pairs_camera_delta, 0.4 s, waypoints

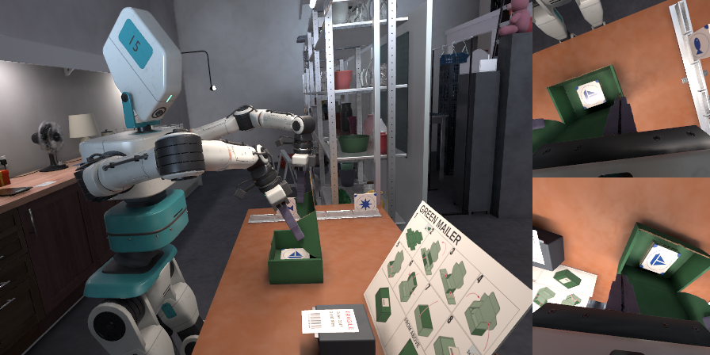R 93 164 985, 49 84 24, -12 -21 97, 2. L 121 75 1203, -1 96 27, 28 -26 93, 2. Base. Camera 552, -8 -97 -23

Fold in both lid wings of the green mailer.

R: position x=-10 y=+9 z=+18 rotation rx=+2.8 ry=+15.3 rz=-5.2 grip=-2 | L: position x=-18 y=+13 z=-6 rotation rx=-4.1 ry=-11.4 rz=-12.1 grip=-1
